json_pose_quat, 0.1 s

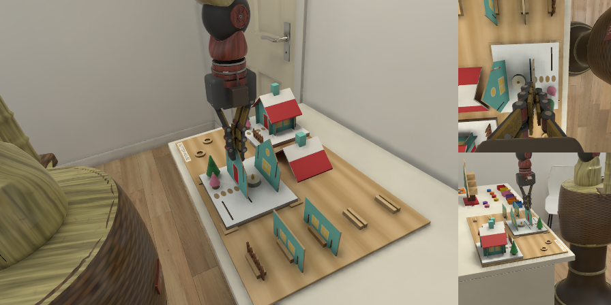R 398 182 134, -5 -2 -100, -97 -22 5, 2. Camera 338 -312 475, 8 82 -57, 98 -17 -11
{"arm": {"position": [0.398, 0.182, 0.134], "rotation": [0.020, 0.782, -0.622, -0.013], "gripper": 0.002}}

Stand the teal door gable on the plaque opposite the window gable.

{"arm": {"position": [0.398, 0.182, 0.128], "rotation": [0.018, 0.783, -0.622, -0.012], "gripper": 0.000}}
